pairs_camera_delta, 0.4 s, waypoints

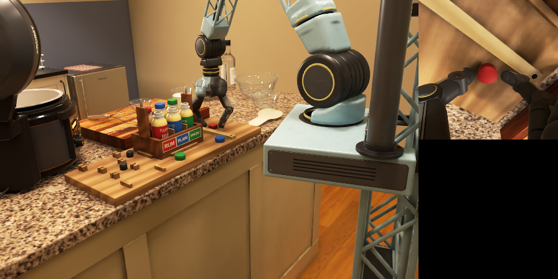R 12 -65 1393, 3 94 35, -99 -3 16, 41, tips 0 -34 176, 30 125 157, 0 31 178, -30 124 157. Camera 470, -5 -94 -34

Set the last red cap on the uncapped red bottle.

position x=+0 y=+1 z=+0 rotation rx=+0.1 ry=-0.2 rz=+0.1 grip=-10 thumb thumb_x=+0 thumb_y=+5 thumb_z=+0 index index_x=+0 index_y=+0 index_z=+1 middle middle_x=+0 middle_y=-5 middle_z=+0 ring ring_x=+0 ring_y=+0 ring_z=+0
